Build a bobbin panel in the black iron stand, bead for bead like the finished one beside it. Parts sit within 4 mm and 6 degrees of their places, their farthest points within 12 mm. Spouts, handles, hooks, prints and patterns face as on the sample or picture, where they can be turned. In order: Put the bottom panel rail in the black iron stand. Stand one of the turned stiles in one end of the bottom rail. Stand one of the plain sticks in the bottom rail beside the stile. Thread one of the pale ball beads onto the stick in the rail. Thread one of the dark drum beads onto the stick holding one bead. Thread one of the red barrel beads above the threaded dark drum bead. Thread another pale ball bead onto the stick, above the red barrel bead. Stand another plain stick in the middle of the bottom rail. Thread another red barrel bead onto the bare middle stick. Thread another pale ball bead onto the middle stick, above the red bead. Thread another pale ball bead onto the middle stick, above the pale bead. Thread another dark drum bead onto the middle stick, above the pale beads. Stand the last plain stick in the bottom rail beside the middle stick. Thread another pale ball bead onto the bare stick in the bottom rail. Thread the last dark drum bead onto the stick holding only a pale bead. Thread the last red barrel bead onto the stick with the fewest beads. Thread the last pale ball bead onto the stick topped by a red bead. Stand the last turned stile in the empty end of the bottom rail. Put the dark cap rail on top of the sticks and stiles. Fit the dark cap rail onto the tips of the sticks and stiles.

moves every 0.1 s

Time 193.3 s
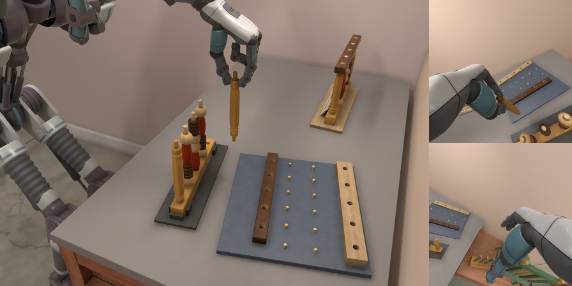C535 R451529357500600501589500454119t521486652i530630654m506630655e349554342 L509590446501600498403502526004t521459652i524425654m509444578e511536566

L465510542e496501529
L469514538
L476521528
L485525517
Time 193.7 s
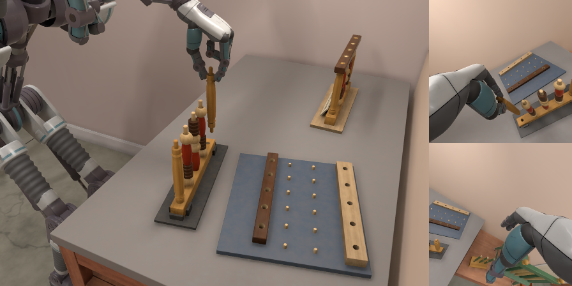C535 R451529357500600500589500454119t521486652i530630654m506630655e349554342 L496595461501600498404502526004t521459652i524425654m509444578e510538577

L493523507
L498516502
L500507500
hold
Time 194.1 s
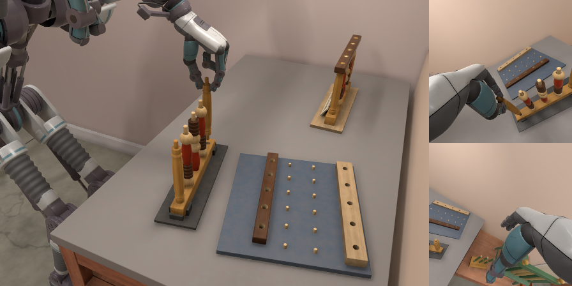C535 R451530357500600500589500454119t521486652i530630654m506630655e349554342 L494602463500600499404501526004t521459652i524425654m509444578e511542578

L499500500
hold
hold
hold
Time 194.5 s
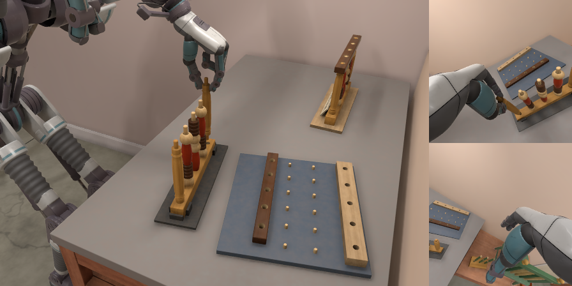C535 R451529357500600500589500454119t521486652i530630654m506630655e349554342 L494602463500600499403500526004t521459652i524425654m509444578e511542578

L500501500501500499500t503481494i503518494
L500502500
L499504500501500498500e500496496
L499505500501500498500
